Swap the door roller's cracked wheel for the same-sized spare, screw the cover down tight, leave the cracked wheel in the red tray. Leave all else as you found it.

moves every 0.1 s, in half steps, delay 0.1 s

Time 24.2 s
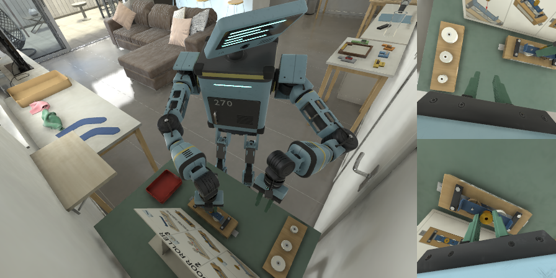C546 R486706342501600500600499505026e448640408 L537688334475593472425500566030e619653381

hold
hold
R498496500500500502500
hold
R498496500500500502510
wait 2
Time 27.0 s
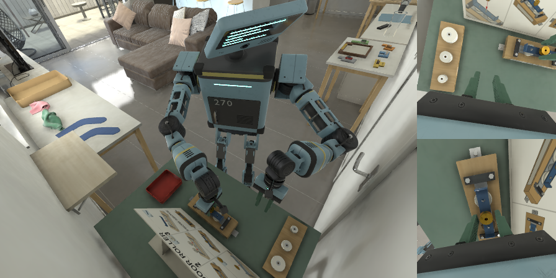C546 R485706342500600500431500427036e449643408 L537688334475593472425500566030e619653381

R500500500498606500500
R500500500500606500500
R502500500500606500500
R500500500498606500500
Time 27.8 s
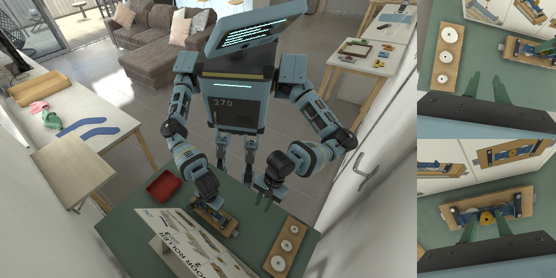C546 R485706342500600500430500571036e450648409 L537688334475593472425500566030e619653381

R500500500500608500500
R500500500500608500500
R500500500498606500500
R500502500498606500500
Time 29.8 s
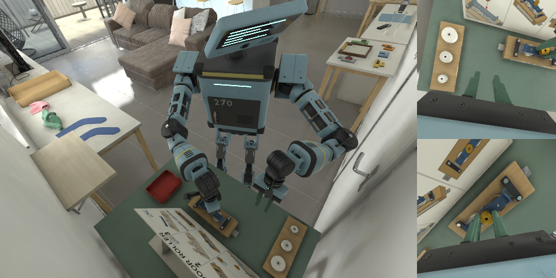C546 R485706342500600500458500591025e450648410 L537688334475593472425500566030e619653381

R498500498502394502500
R498500498502394502500
R498498498502394502500
R498498498502392502500
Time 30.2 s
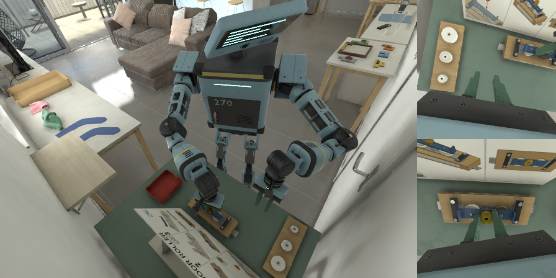C546 R485706342501600500406501533025e449646409 L537688334475593472425500566030e619653381

R498498498502392502500
R500498498502394502500
R500498498502394502500e502498498
R500498498500392502500
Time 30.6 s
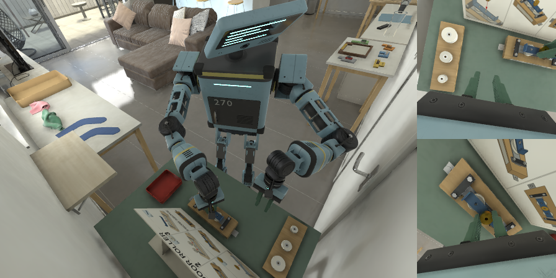C546 R485706342500600501411501455025e449644409 L537688334475593472425500566030e619653381

R500498498500392502500
R500498498502394502500
R500498498502394502500
R500498498502392500500
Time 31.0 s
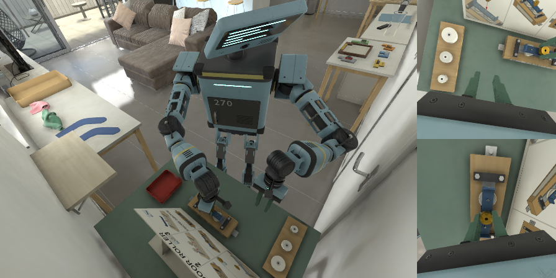C546 R485706342500600500471500404025e448643408 L537688334475593472425500566030e619653381

R500498498502392500500
R500498498502392500500
R500498498502394500500
R500498500502394502500
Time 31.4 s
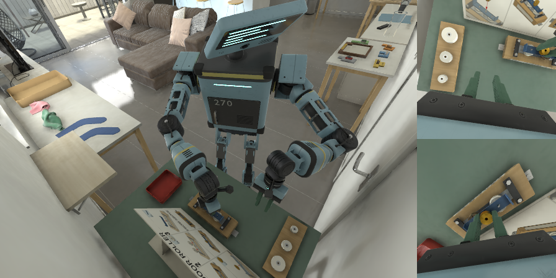C546 R485706342500600500549500413025e448642408 L537688334475593472425500566030e619653381

R500498500502392502500
R500498500504392503500
R500498500504392503500
R500498500502394502500
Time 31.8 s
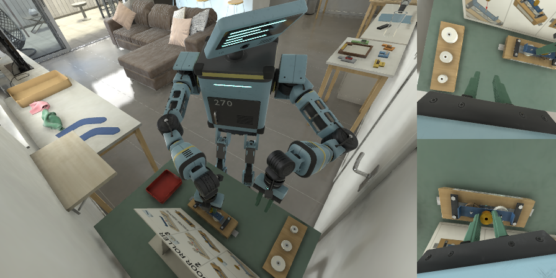C546 R486706342501600500597499475025e448640408 L537688334475593472425500566030e619653381

R498498500502400502500
R498498500502438502500
hold
R498498500500496502500
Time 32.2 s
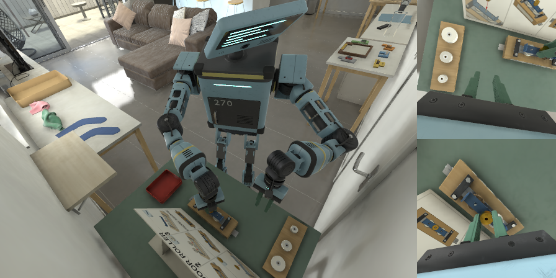C546 R486706342501600500595499532025e448639408 L537688334475593472425500566030e619653381

hold
hold
R498498500500500502511
hold
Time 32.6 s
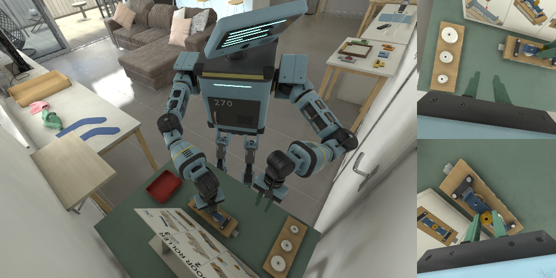C546 R486706342501600500594499533026e448639408 L537688334475593472425500566030e619653381

hold
hold
R502500500500508500500
R502500500500548500500
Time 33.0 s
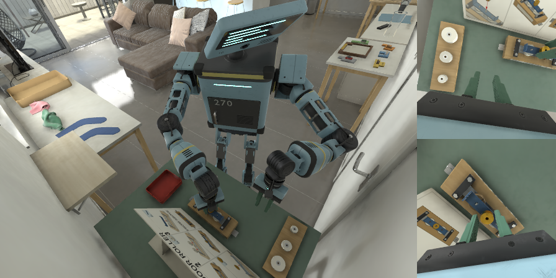C546 R485706342500600500595500532036e448639408 L537688334475593472425500566030e619653381

R500500500500588500500
R500500500498606500500
R500500500498610500500
R500500502498610500500
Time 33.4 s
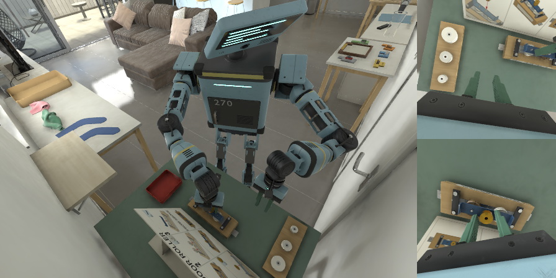C546 R486706342500600500595500469036e448639407 L537688334475593472425500566030e619653381

R500500500498610500500e501512504
R500500500498610498500
R500502500498612498500
R500500500498612500500
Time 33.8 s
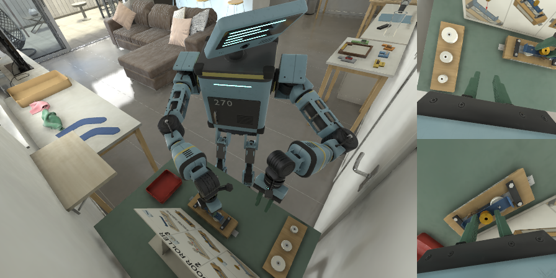C546 R485706342500600500541500409036e448641408 L537688334475593472425500566030e619653381

R502500500498610500500
R500500500498610500500
R500500500498610500500
R500500500498610500500
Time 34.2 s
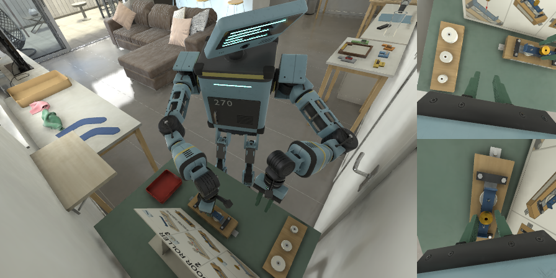C546 R485706342500600500459500409036e449643408 L537688334475593472425500566030e619653381

R500500500498610500500
R500500500498610500500
R502500500498610500500
R500500500498610500500
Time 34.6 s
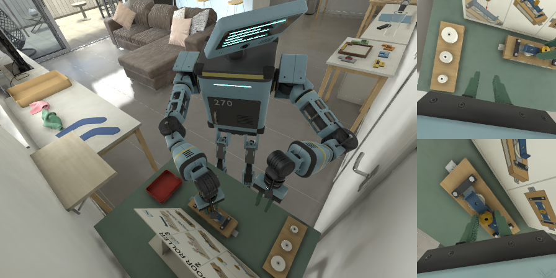C546 R485706342500600500405500469036e449644408 L537688334475593472425500566030e619653381

R500500500498610498500
R500502500498612498500e505516503
R500500500498610500500
R502500500500610500500
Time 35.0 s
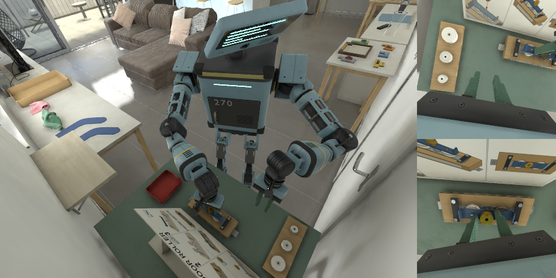C546 R485706342500600500414500550036e449646409 L537688334475593472425500566030e619653381

R502500500498610500500
R500500500498610500500
R498500500500610500500
R500500500500610500500
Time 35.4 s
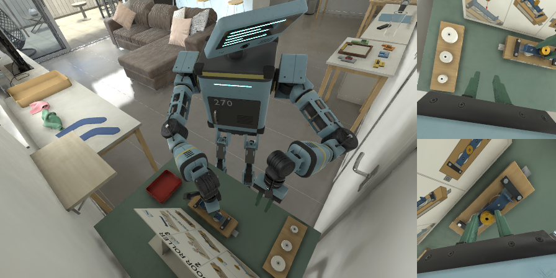C546 R485706342500600500479500598036e450648410 L537688334475593472425500566030e619653381

R502500500498602500500
R500500500498564500500
hold
hold
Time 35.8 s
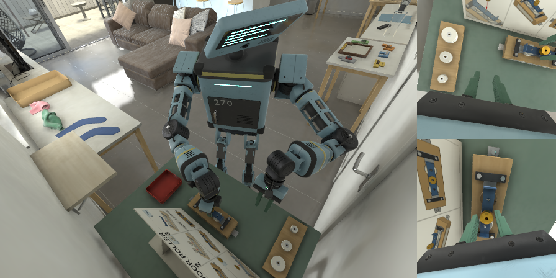C546 R485706342500600500538500593036e451650410 L537688334475593472425500566030e619653381

R500502500500500500464
hold
R500500500
hold
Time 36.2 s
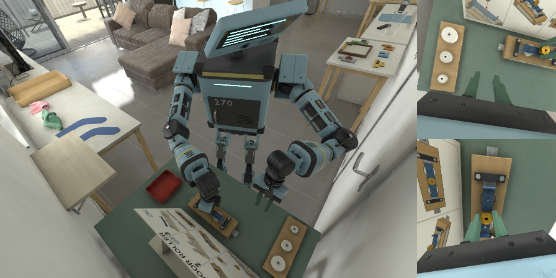C546 R485706342500600500538500593025e451650410 L537688334475593472425500566030e619653381

R500500500500492500500
R500500500500452500500
R500500500502412500500
R498500500502392500500
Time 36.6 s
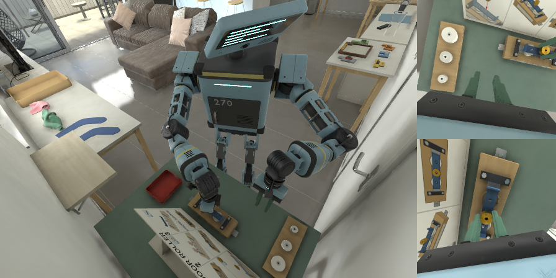C546 R486706342500600500514500599025e451650410 L537688334475593472425500566030e619653381

R498500500502390500500
R498498498502390502500
R498498498502390502500
R498498498502390502500
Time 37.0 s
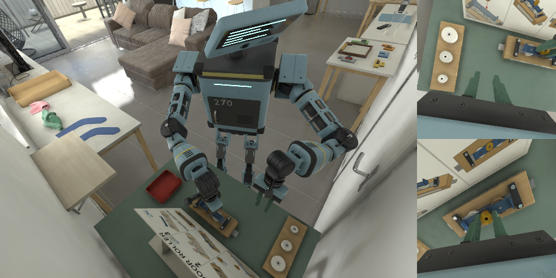C546 R486706342500600500437500577025e450647409 L537688334475593472425500566030e619653381

R498498498502390502500
R498498498502390502500
R498498498502388502500e502496498
R498498498502388502500
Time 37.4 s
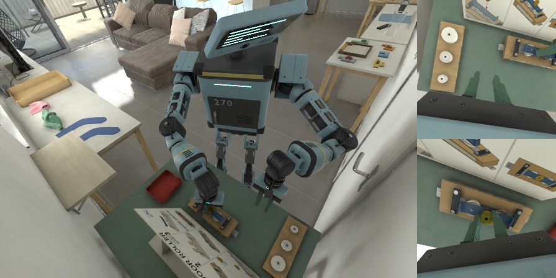C546 R485706342501600500400501505025e449645409 L537688334475593472425500566030e619653381

R501498496502390502500
R501498496500390502500
R500496498500390502500
R500496498502390502500
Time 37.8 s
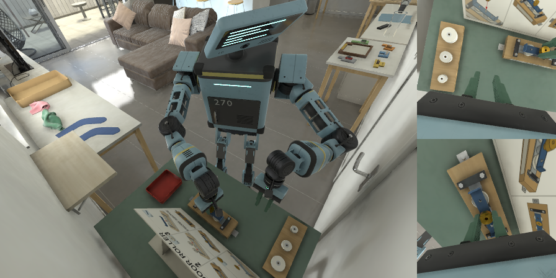C546 R485706342500600500429500429025e449644409 L537688334475593472425500566030e619653381

R500496498502388502500
R500496498500390500500
R500496498502390500500
R500496498502390500500
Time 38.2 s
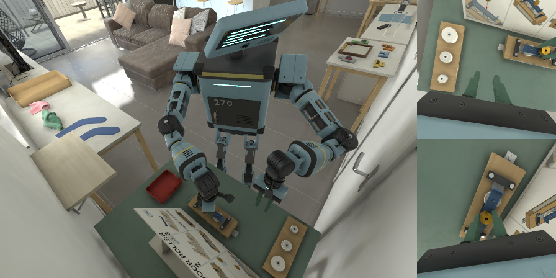C546 R485706342500600500505500400025e448642408 L537688334475593472425500566030e619653381

R500496498502390500500
R500496500502390500500
R500496500502390500500
R500496500502390502500
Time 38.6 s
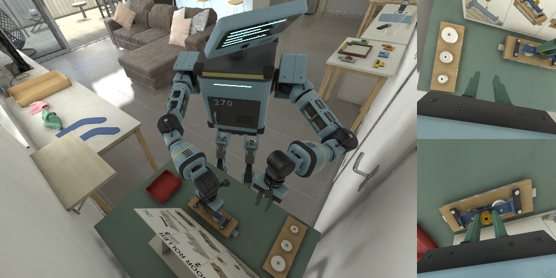C546 R485706342500600500577499437025e448641408 L537688334475593472425500566030e619653381

R500496500504388503500
R500494500504388503500
R500494500502398502500
R498494500500436502500
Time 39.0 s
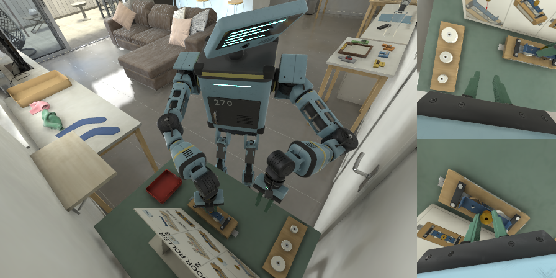C546 R486706342501600500599499515025e448639408 L537688334475593472425500566030e619653381

R498494500500478502500
hold
hold
R498494500500500502511
hold
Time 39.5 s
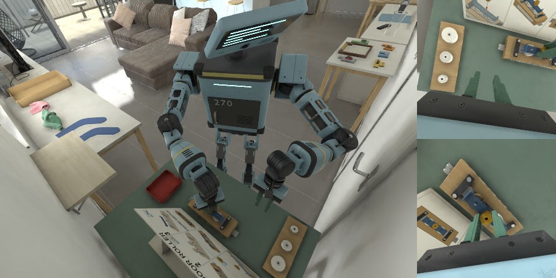C546 R486706342501600500594499533025e448639408 L537688334475593472425500566030e619653381

hold
hold
R502504502500524500500
R500502500500566500500
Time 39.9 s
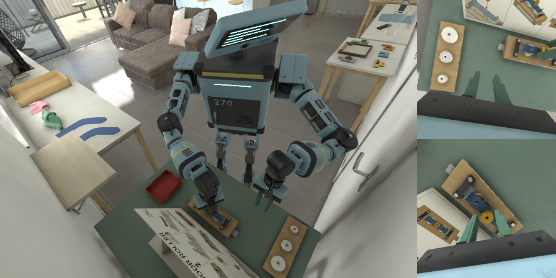C546 R485705342500600500594500533036e448638408 L537688334475593472425500566030e619653381

R500500500500596500500
R500500500498604500500
R500500500498606500500e498512502
R500500500498608500500
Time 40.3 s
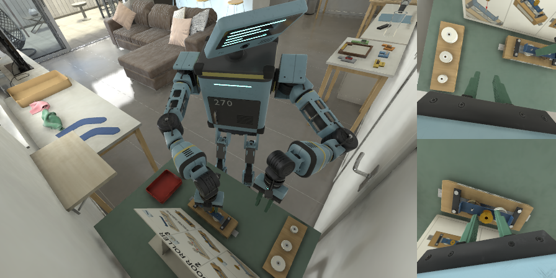C546 R485705342500600500596500472036e448639408 L537688334475593472425500566030e619653381

R500502502498606500500
R500498500498606500500 L500498500498500500500
R500500500498606500500 L500500500
R502500500498606500500
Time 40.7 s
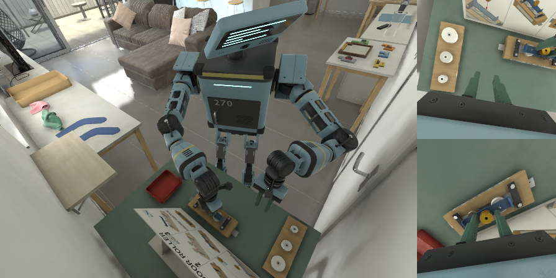C546 R485705342500600500546500411036e448641408 L537688334475593472425500566030e619653381

R500500500498606498500
R500500500498606498500
R500500500498606500500
R500500500498604500500
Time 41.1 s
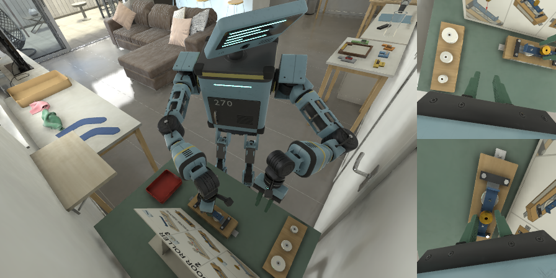C546 R485705342500600500467500405036e448642408 L537688334475593471425500566030e619653381

R500500500498606500500
R500500500498606500500
R500500500498606500500
R500500500500606500500e507514504
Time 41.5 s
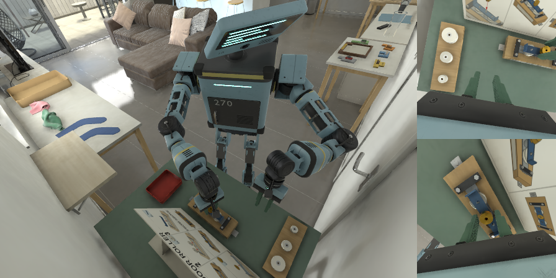C546 R485705342500600500410500457036e448643408 L537688334475593471425500566030e619653381

R500500500500606500500
R502502500498606500500
R502500500498606500500
R500500500498608500500
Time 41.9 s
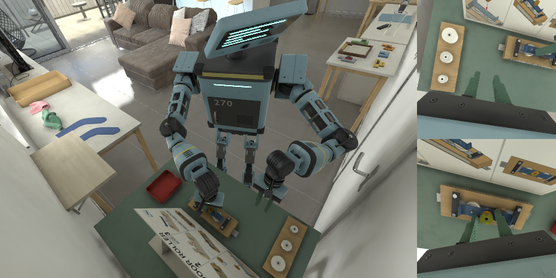C546 R485705342500600500406500535036e449646409 L537688334475593471425500566030e619653381

R500500500498606500500
R500500500498606500500
R500500500498606500500
R500500500498606500500
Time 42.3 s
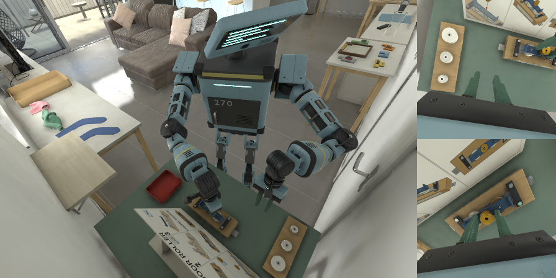C546 R485706342500600500460500592036e450648409 L537688334475593471425500566030e619653381

R502500500500582500500
R500500500500538500500
R500500500500510500500
hold
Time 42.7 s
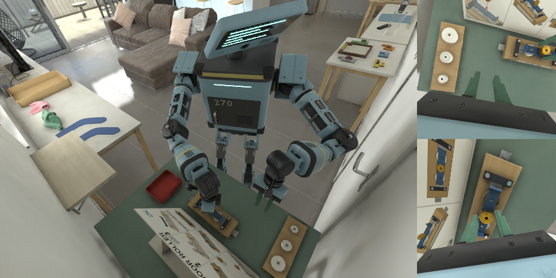C546 R486706342500600500516500599036e451649410 L537688334475593471425500566030e619653381

R500500500500500500464
hold
hold
hold
